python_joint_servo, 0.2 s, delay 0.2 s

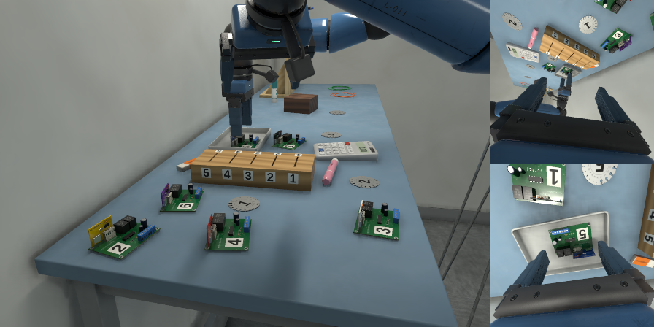R joints 13 28 63 0 -90 1, 587 -334 58, 0 0 -100, 25 97 0, 94. L joints -1 17 99 46 -101 -65, 548 47 232, 10 -71 -70, 99 14 1, 94. Torso joints 816. Base. Camera 569 606 310, 1 -93 -36, -100 0 -3
right.servo_j([0.229, 0.484, 1.095, -0.001, -1.574, 0.026])
right.gripper.move(0.094)
left.servo_j([-0.026, 0.299, 1.720, 0.799, -1.765, -1.143])
left.gripper.move(0.094)
torso.move(0.816)
base.move(0.000, 0.000, 0.000)

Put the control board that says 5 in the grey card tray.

right.servo_j([0.239, 0.407, 1.376, -0.001, -1.781, 0.015])
